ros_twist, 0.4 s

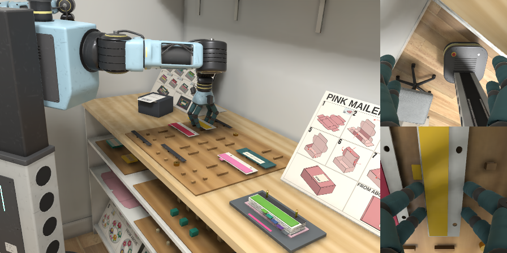R 508 -339 35, 0 0 -100, 82 -57 0, 45, tips 19 -31 131, 19 30 131, -19 30 131, -19 -31 131. L 416 223 237, 0 0 -100, 0 -100 0, 112, tips 19 66 131, 19 -66 131, -19 -66 131, -19 66 131. Base. Camera -759 -801 538, 86 35 -36, 39 -92 4

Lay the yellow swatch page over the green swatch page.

right_twist: {linear: {x: -0.099, y: -0.090, z: 0.174}, angular: {x: 0.00, y: 0.00, z: 0.00}}
right_gripper: {position: 0.030}
right_thumb: {thumb_x: 0.000, thumb_y: 0.000, thumb_z: 0.000}
right_index: {index_x: 0.000, index_y: 0.000, index_z: 0.000}
right_middle: {middle_x: 0.000, middle_y: 0.000, middle_z: 0.000}
right_ring: {ring_x: 0.000, ring_y: 0.000, ring_z: 0.000}
left_twist: {linear: {x: 0.000, y: 0.000, z: 0.000}, angular: {x: 0.00, y: 0.00, z: 0.00}}
left_gripper: {position: 0.112}
left_thumb: {thumb_x: 0.000, thumb_y: 0.000, thumb_z: 0.000}
left_index: {index_x: 0.000, index_y: 0.000, index_z: 0.000}
left_middle: {middle_x: 0.000, middle_y: 0.000, middle_z: 0.000}
left_ring: {ring_x: 0.000, ring_y: 0.000, ring_z: 0.000}
cmd_vel: {linear: {x: 0.000, y: 0.000}, angular: {z: 0.000}}
